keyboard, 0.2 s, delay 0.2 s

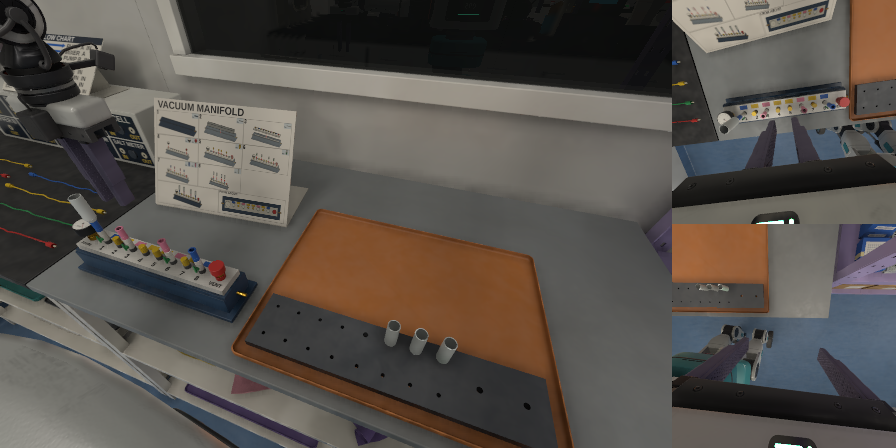R 389 130 -15, 0 100 0, 89 0 -45, 128. L -387 298 407, -1 100 1, 95 1 -32, 29. Base. Head 27 42. Camera 535, 0 67 74, 100 0 0

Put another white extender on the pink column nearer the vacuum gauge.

L> d44 f9 s14 z4
